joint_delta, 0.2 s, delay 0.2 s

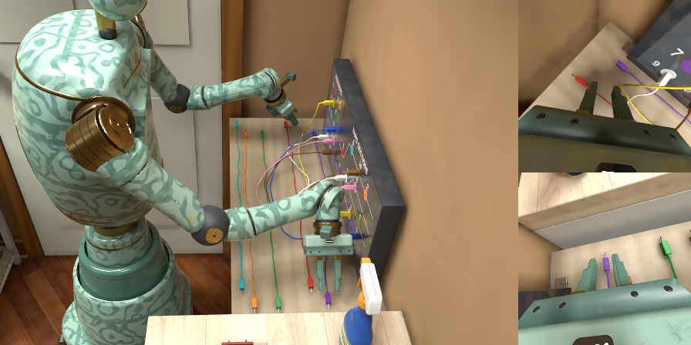R joints 43 5 -18 64 20 -135 -32, 546 -347 47, -3 -70 -72, -100 5 -1, 27. L joints 27 17 -13 99 33 -106 -110, 563 308 69, 50 25 -83, 41 -91 -2, 27. Torso joints 328. Base. Camera 257 -1037 1026, 11 74 -66, 99 -12 4

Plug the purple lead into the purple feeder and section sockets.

L552392478367279440750500 B500500500
